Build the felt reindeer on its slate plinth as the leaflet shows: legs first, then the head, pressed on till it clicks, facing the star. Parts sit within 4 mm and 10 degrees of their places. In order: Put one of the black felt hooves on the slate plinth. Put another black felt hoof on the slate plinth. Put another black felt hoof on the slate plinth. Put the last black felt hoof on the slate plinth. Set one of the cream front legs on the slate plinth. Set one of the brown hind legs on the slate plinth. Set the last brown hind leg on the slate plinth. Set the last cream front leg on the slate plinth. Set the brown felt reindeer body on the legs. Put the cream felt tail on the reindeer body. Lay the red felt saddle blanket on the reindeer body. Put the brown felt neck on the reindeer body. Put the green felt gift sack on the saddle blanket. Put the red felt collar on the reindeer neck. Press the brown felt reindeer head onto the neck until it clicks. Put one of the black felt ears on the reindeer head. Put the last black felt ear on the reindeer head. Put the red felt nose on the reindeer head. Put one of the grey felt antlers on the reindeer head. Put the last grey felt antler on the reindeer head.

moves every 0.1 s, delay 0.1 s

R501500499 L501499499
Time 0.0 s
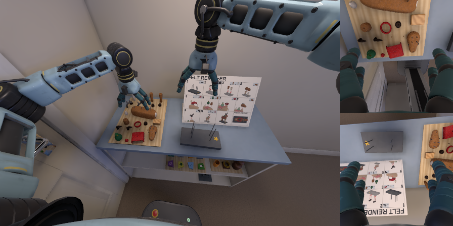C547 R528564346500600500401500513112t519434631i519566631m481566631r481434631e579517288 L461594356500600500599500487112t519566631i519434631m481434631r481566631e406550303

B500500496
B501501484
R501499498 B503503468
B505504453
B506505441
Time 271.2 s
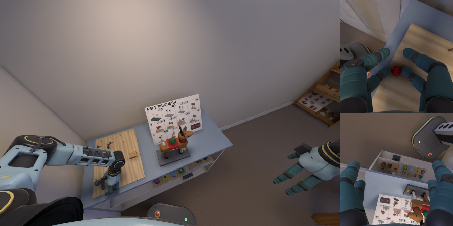C547 R607607285500600500421499439112t519434631i519566631m481566631r481434631e628565213 L416693285462582457425500566017t519517631i519484631m481482631r481516631e400584289

Lt500496500i500505500m500504500r500495500
Lt500496500i500505500m500499500r500499500
Lt500496501i500505500m500499500
Lt500496501i500505500
Lt500495500i500505500r500500499
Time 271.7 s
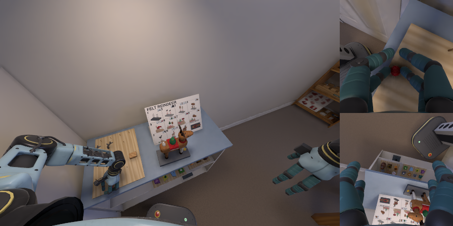C547 R607607285500600500421499439112t519434631i519566631m481566631r481434631e628565213 L416693285462582457425500566004t519511631i519491631m481482631r481515632e400584289

Lt500494500i500505500
Lt500498499i500503499m500504499r500496499
Lt500499499i500503498m500505499r500494499
L500498499t500497499i500505498m500507499r500493499
L501488500t500497499i500504498
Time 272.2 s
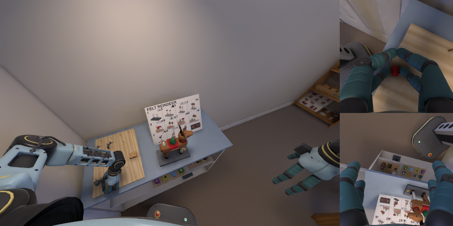C547 R607607285500600500421499439112t519434631i519566631m481566631r481434631e628565213 L416693285462582457425500566000t519507631i519494631m481483631r481513631e400584289

L504476502500498500500
L517465509500489500500
L532461516500480500500m500505498
L545460523500471500500e502487510
L552461527500467500500e506489513
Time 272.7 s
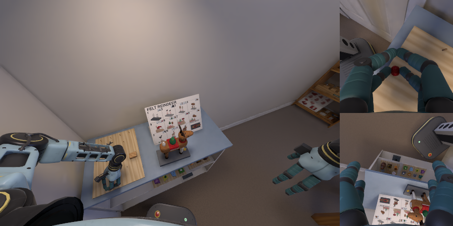C547 R607607286500600500421500439112t519434631i519566631m481566631r481434631e629565213 L424681290470582452415499552000t519507631i519494631m481484632r481513632e397579290

L555461529499465500500
L556461529499464500500
L556461529499464500500
L557461529500464499500
L557461529500464499500
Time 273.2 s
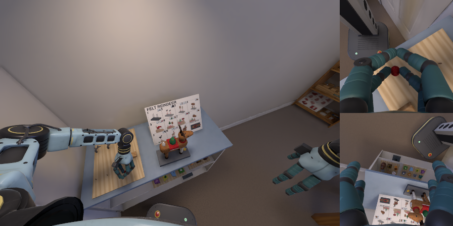C547 R607607285500600500421499439112t519434631i519566631m481566631r481434631e628565213 L446666301495582443400499508000t519507631i519494631m481484631r481513632e400576294

L556461529500464499500
L556461528499464499500e508491511
L556462528500464499500e508492510
L557462528500464499500e508492510
L557462528500464499500e508493509
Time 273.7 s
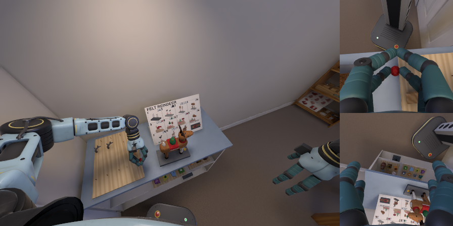C547 R607607285500600500421499439112t519434631i519566631m481566631r481434631e628565213 L468651313521582448408499461000t519507631i519494631m481484631r481513632e403573298

L557461528500464499500
L557460527500463499500
L557460527500463498500
L557461527500463498500
L557461527500464498500
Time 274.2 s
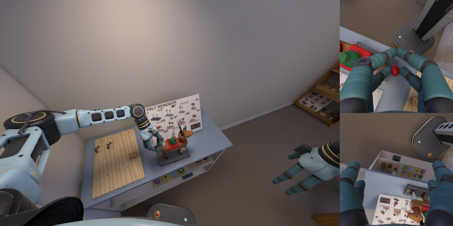C547 R607607285500600500421499439112t519434631i519566631m481566631r481434631e628565213 L491637324543583464437499422000t519507631i519494631m481484631r481513632e406570302

L557461527500464499500e518487515
L557460527501464499500e522484517
L557461527501464499500e525480518
L558460526501464498500
L558461526501464498500t500498499
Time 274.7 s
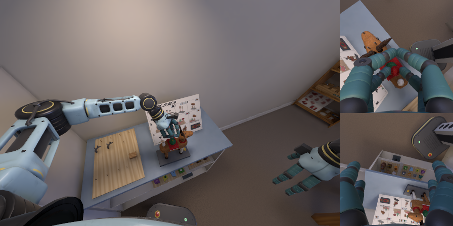C547 R607607285500600500421500439112t519434631i519566631m481566631r481434631e628565213 L516620337555583491484500401000t519507631i519494631m481484631r481513632e415564309

L558462526501463498500
L557467526501464499500
L551486523501468499500
L542509519501474499500e544495510
L527531512501482499500e531508505
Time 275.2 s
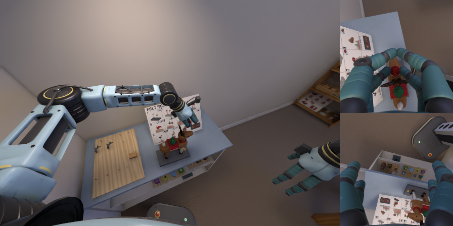C547 R607607285500600500421499439112t519434631i519566631m481566631r481434631e628565213 L534613347554583513524500403000t519507631i519494631m481484631r481513632e432558315

L513543506e520516502
L504545502i500503498e512519500
L499541500
L499528499i500503499
Li500503499
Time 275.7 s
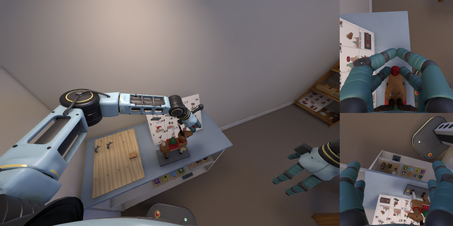C547 R607607285500600500421500439112t519434631i519566631m481566631r481434631e628565213 L538629349554582518532500405000t519507631i519494631m481484631r481513632e438563316

hold
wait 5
L498499499
hold
hold
hold
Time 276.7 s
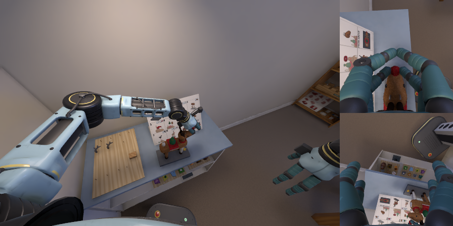C547 R607607285499600500421499439112t519434631i519566631m481566631r481434631e628565213 L538630349554582519532500405000t519507631i519494631m481484631r481513632e438564316

L497503499500500499500
L497506499501500498500
L497509499
L498509499i500504499
L498509499
L498509499
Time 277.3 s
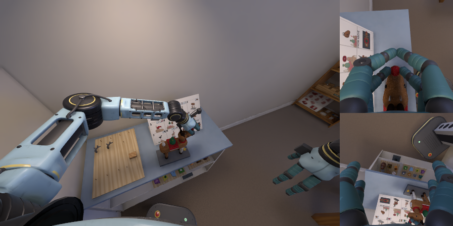C547 R607607285499600500421499439112t519434631i519566631m481566631r481434631e628565213 L537633349555581519532501405000t519507631i519494631m481484631r481513632e437566315

L499507499
hold
hold
hold
hold
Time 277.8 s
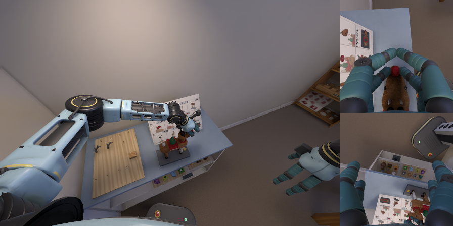C547 R607607285499600500421499439112t519434631i519566631m481566631r481434631e628565213 L537635349555581519532501405000t519507631i519494631m481484631r481513632e437567315

Lt500500499i500502498r500496498
Lt500506500i500495500m500501499r500501499
Lt500512500i500488500m500497499r500506499
Lt500512501i500486501m500496500r500507500
Lm500496500r500507500
Lr500504500
